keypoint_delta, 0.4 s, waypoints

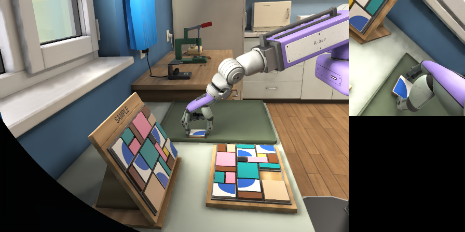R 61 405 983, 0 100 0, -99 0 15, 48, tips 15 16 123, 24 79 123, 6 79 124, -9 31 78, -18 32 70. Base. Camera 1205, -1 33 94, 100 4 0

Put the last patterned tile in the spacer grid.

R500494500484501502516501498t501510498i500495499m500495498r500499496l502499496 B500500500
